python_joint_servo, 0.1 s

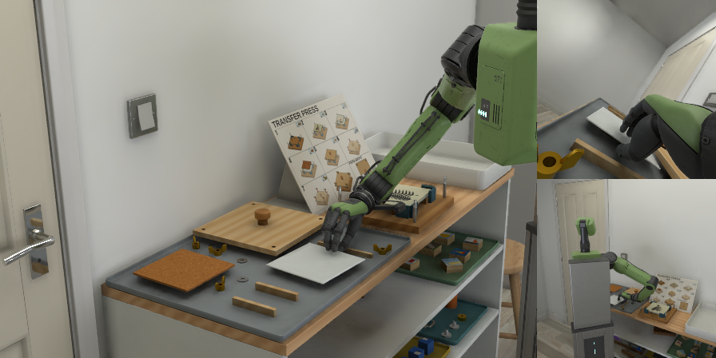R joints -45 55 96 38 37, 310 -317 31, 52 37 -77, 63 45 64, 21, tips 15 29 125, 23 64 126, 7 65 125, -10 40 66. Torso joints 784. Base. Camera 941 1279 766, -27 -91 -31, -96 29 -2
arm.servo_j([-0.789, 0.958, 1.670, 0.665, 0.639])
arm.gripper.move(0.021)
arm.move_thumb(0.015, 0.029, 0.125)
arm.move_index(0.023, 0.064, 0.126)
arm.move_middle(0.007, 0.065, 0.125)
arm.move_ring(-0.010, 0.040, 0.066)
torso.move(0.784)
base.move(0.000, 0.000, 0.000)

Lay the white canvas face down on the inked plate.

arm.servo_j([-0.779, 0.935, 1.674, 0.640, 0.634])
arm.gripper.move(0.020)
arm.move_middle(0.007, 0.064, 0.126)
arm.move_ring(-0.010, 0.041, 0.065)
